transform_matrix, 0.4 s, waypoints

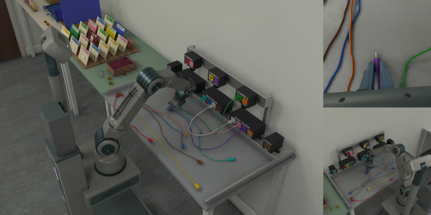R 518 134 19, -22 45 -87, 90 43 0, 9. Base. Camera -366 -1210 1279, 41 67 -62, 84 -54 -2
matrix: -0.372 0.902 -0.219 0.518 0.783 0.432 0.447 0.134 0.498 -0.005 -0.867 0.019; gripper: 0.009
base: 0.000 0.000 0.000

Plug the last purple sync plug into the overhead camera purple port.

matrix: 0.014 1.000 0.004 0.527 0.868 -0.014 0.496 0.109 0.496 -0.003 -0.868 0.104; gripper: 0.000
